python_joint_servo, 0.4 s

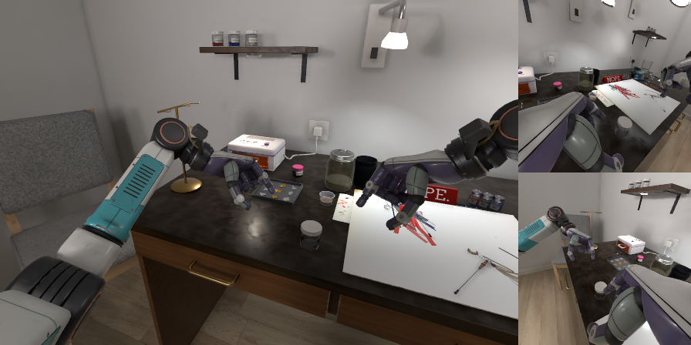R joints 96 33 -73 79 111 -64 8, 620 -4 158, -38 39 -84, 72 70 -1, 32, tips 15 12 122, 15 83 123, 7 36 87, -9 32 78, -18 32 70. L joints 60 35 -11 77 85 -86 12, 648 226 122, -23 -69 -68, -95 31 0, 40, tips 15 -7 122, 15 -88 122, 6 -36 87, -8 -32 78, -18 -32 70. Torso joints 221. Camera 183 35 408, 84 35 -42, 38 -93 0
right.servo_j([1.677, 0.568, -1.273, 1.372, 1.936, -1.121, 0.146])
right.gripper.move(0.032)
right.move_thumb(0.015, 0.012, 0.122)
right.move_index(0.015, 0.083, 0.123)
right.move_middle(0.007, 0.036, 0.087)
right.move_ring(-0.009, 0.032, 0.078)
right.move_little(-0.018, 0.032, 0.070)
left.servo_j([1.043, 0.613, -0.189, 1.337, 1.475, -1.508, 0.209])
left.gripper.move(0.040)
left.move_thumb(0.015, -0.007, 0.122)
left.move_index(0.015, -0.088, 0.122)
left.move_middle(0.006, -0.036, 0.087)
left.move_ring(-0.008, -0.032, 0.078)
left.move_little(-0.018, -0.032, 0.070)
torso.move(0.221)

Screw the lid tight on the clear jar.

finish()
